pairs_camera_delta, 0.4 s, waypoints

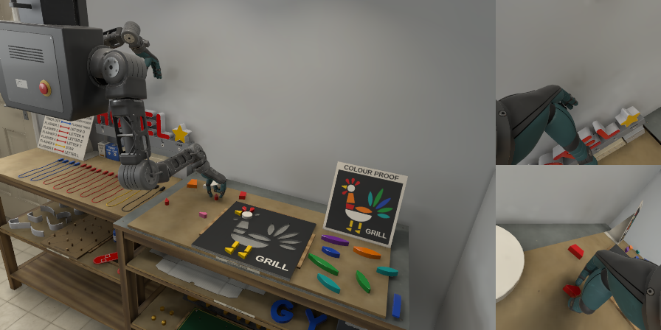R -140 133 1481, -7 92 38, 100 7 2, 17, tips 15 23 124, 15 67 126, 7 43 74, -10 40 66. L -458 -417 1582, -7 92 38, -41 33 -85, 96, tips 15 12 123, 21 -106 124, 4 -106 125, -13 -107 122. Base. Camera 737, 7 -92 -38

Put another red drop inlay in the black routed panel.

R: position x=+0 y=+2 z=+0 grip=-12 thumb thumb_x=+0 thumb_y=+7 thumb_z=+0 index index_x=+1 index_y=-10 index_z=+0 middle middle_x=+0 middle_y=+0 middle_z=+0 ring ring_x=+0 ring_y=+0 ring_z=+0 | L: position x=+0 y=+0 z=+0 | base forward=+0 left=+0 turn_left=+0.0
